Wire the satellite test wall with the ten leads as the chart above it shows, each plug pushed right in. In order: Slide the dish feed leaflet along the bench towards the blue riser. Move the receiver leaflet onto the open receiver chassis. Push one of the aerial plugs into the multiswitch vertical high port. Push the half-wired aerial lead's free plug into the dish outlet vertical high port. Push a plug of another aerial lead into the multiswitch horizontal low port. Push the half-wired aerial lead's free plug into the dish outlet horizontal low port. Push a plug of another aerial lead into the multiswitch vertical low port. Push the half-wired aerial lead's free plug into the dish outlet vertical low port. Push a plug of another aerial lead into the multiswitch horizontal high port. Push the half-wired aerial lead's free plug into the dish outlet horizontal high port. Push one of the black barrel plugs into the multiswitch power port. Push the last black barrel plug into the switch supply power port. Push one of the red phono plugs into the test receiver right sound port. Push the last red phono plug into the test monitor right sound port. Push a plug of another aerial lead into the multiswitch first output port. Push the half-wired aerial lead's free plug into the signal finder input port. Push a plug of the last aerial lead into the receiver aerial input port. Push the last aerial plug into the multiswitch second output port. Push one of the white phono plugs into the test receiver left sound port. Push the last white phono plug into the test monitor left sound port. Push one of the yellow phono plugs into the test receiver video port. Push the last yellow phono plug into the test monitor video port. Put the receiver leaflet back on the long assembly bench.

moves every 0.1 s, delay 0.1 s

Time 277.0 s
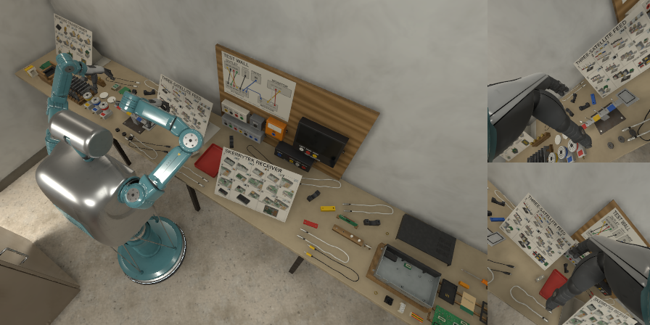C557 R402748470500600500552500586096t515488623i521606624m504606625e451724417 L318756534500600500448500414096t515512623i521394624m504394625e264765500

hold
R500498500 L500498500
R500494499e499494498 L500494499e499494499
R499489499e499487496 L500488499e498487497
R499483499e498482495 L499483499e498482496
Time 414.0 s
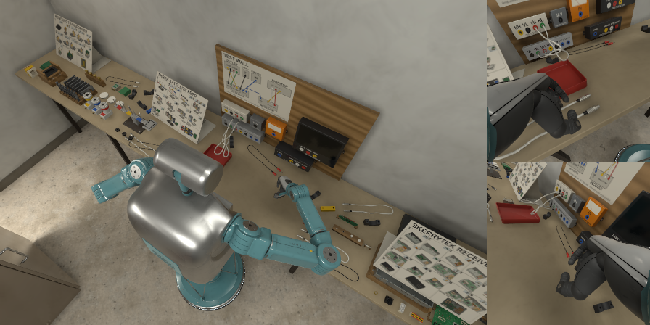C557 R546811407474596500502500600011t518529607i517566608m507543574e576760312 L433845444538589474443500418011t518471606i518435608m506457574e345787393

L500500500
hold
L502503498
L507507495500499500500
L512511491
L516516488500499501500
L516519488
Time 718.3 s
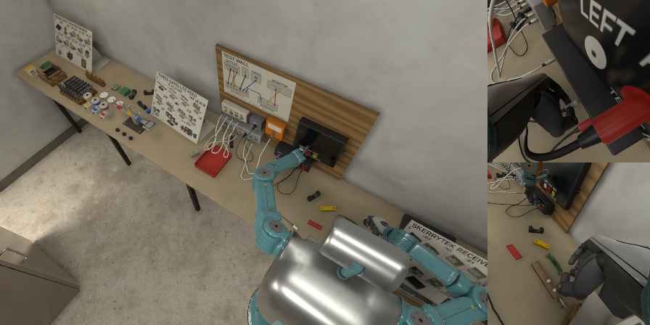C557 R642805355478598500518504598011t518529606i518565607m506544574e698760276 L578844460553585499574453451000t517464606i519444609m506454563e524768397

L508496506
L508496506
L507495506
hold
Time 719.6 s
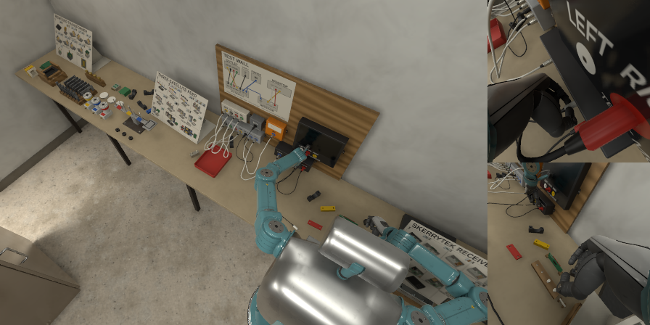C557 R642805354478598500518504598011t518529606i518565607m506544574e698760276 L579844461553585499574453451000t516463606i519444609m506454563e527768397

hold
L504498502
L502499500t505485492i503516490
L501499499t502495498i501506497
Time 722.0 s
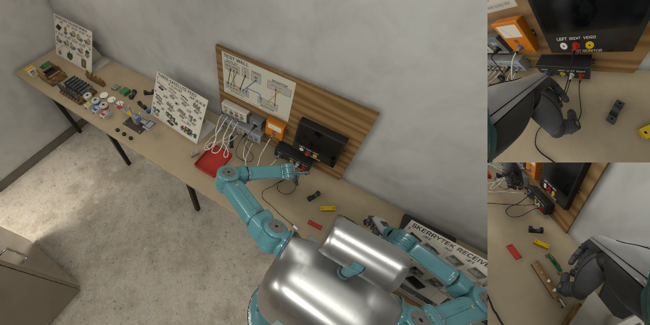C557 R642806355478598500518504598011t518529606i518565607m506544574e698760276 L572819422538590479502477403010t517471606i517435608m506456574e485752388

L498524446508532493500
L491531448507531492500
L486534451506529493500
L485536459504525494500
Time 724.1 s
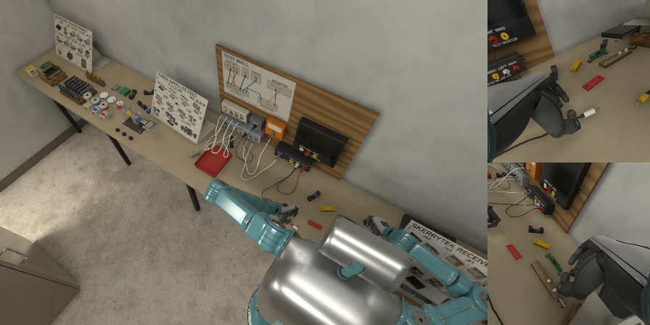C557 R642806355478598500518504598011t518529606i518565607m506544574e698760276 L567847382532589467430500429010t517471606i517435608m506456574e477760379

L509519486
L505516492t500498500i500503500
L502513497t501495500i501505500
L501510499
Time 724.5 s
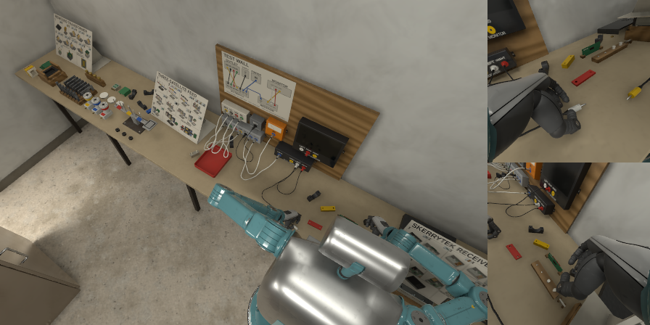C557 R642806355478598500518504598011t518529606i518565607m506544574e698760276 L571854376532589468430500429010t517471606i517435608m506456574e480769378

L500507500t500497500i500505500
L500503500i501505500
Lt500499500i501505500
Lt500498500i500503500
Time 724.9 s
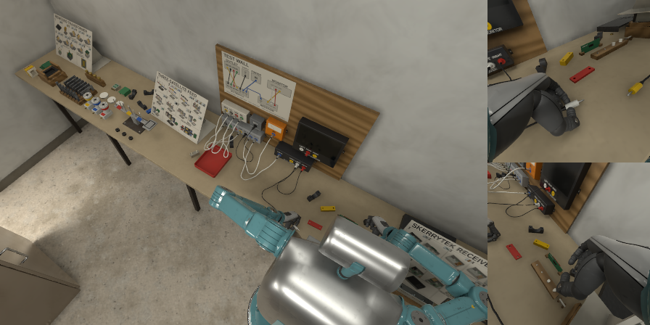C557 R642806355478598500518504598011t518529606i518565607m506544574e698760276 L571857376533589468430501429003t518466606i518441608m506456574e480771377

Lt500496497i500506496m500500499
Lt501488493i502512492m500500497
Lt502483489i504516488
Lt502487493i503512493m500500497
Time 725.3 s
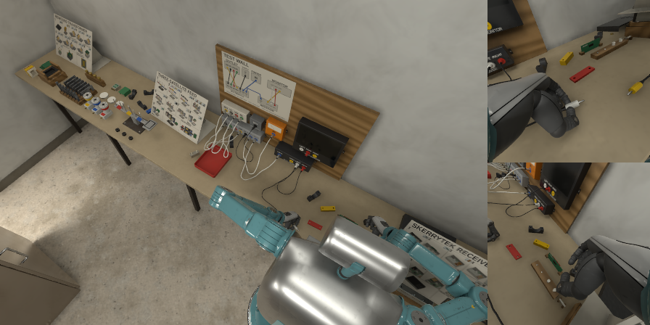C557 R642806355478598500518504598011t518529606i518565607m506544574e698760276 L571857376532589468430500429000t518465605i519444607m506456572e480771377

Lt501490495i502510495m500500497
Lt501493497i502508497m500500497
Lm500500497
L500498500i500508496m500500497
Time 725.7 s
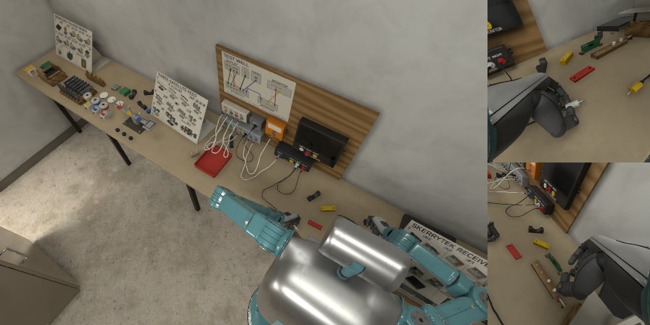C557 R642806355478598500518504598011t518529606i518565607m506544574e698760276 L571857376532589468430500429000t518464605i520444607m506456569e480771377

L500495500t500491496i500509495m500500497
L501489501500499500500t500492496i500508496m500500497e500491505
L503482503500498500500m500500497
L507474510499495501500t501492496
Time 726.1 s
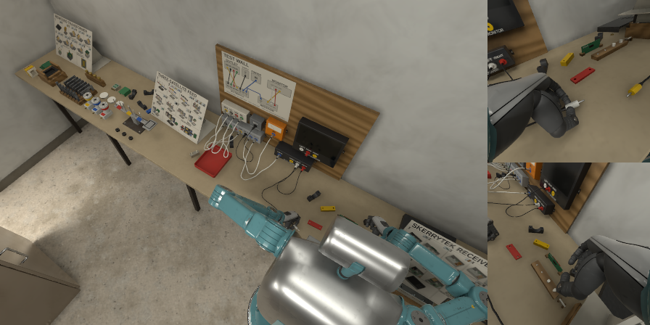C557 R642806355478598500518504598011t518529606i518565607m506544574e698760276 L571855376533589469430500428000t518465606i519444608m506456565e480769378

L511466517498490501500m500499498
L516460526498484502500
L519457533497480502500t502490495i502510495
L518457538496476502500t502488494i503511493
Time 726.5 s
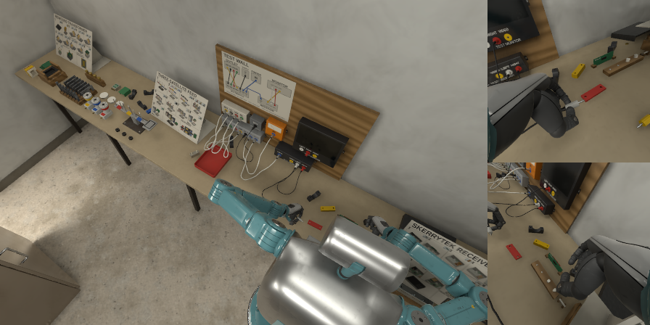C557 R642806355478598500518504598011t518529606i518565607m506544574e698760276 L576841384535589472442498419000t518465606i519444608m506455563e480763381

L516458542496474502500t502486492i503513492
L511461545495472501500t502485491i503514491
L506465547495469501500t502483489i503516489
L499471549495467500500t503482489i504517489e515494512
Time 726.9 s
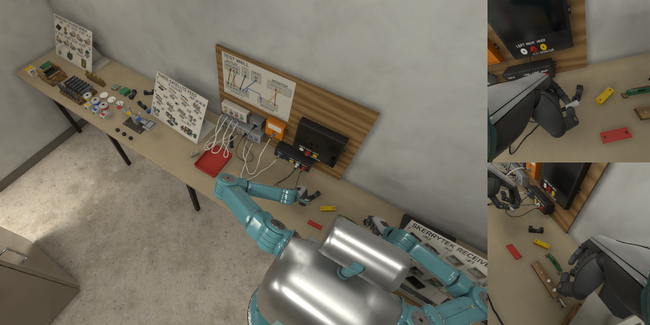C557 R642806355478598500518504598011t518529606i518565607m506544574e698760276 L583821405544588482482489402000t518465606i519444608m506455563e487760387

L491477550495466499500t503481488i504518488
L483486551494466499500
L476494550494466499500
L472502547496467498500
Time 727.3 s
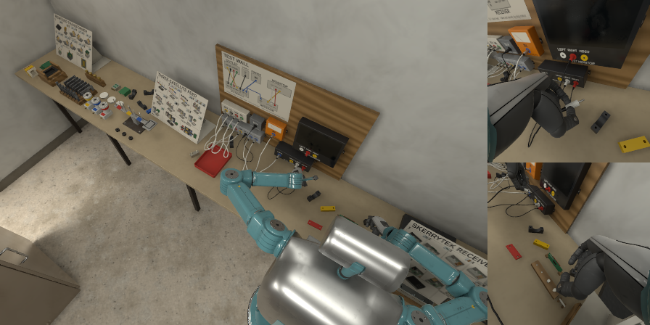C557 R642806355478598500518504598011t518529606i518565607m506544574e698760276 L579813424549587496525481405000t518465606i519444608m506455563e490758390

L473507544497469498500
L483508541498473498500
L496506538499477499500
L509503535500481500500e534507513
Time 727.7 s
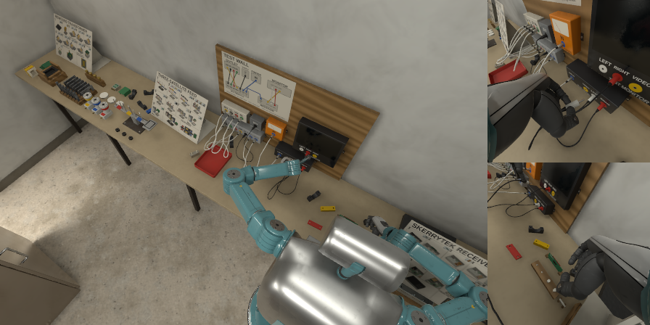C557 R642806355478598500518504598011t518529606i518565607m506544574e698760276 L569815444550586514564474427000t518464606i519444608m506455563e494760391

L517501531500484500500
L516499523501489500500
L511499515501493500500
L505499507
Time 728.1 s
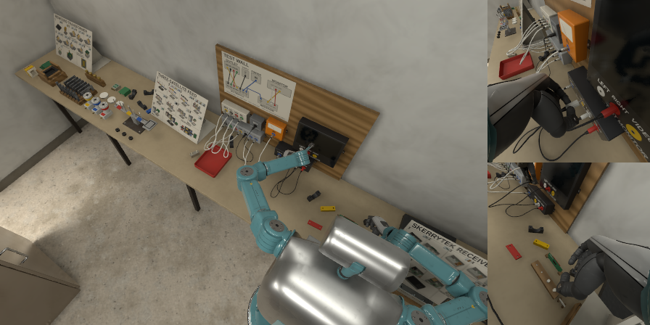C557 R642806355478598500518504598011t518529606i518565607m506544574e698760276 L574816457546585524579473445000t518464606i519444608m506455563e508763396

L502500502t501484491i503515490
Lt501488494i502511493m500499499
Lt501491496i502509495
hold
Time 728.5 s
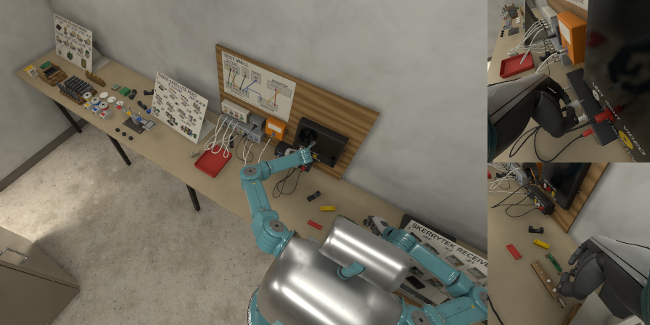C557 R642806355478598500518504598011t518529606i518565607m506544574e698760276 L575815459545585526581474447000t518465606i521444608m506455562e511763397

Lt502490495
hold
L500500501500499500500
L502503504501496500500
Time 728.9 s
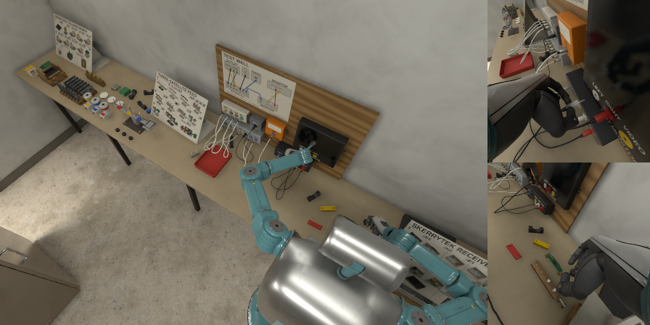C557 R642806355478598500518504598011t518529606i518565607m506544574e698760276 L575815459545585526581474447001t518465606i520444608m506454562e511763397

L505505507501494500500
L506507508501493500500
L505506508502493500500
L503504505501496500500
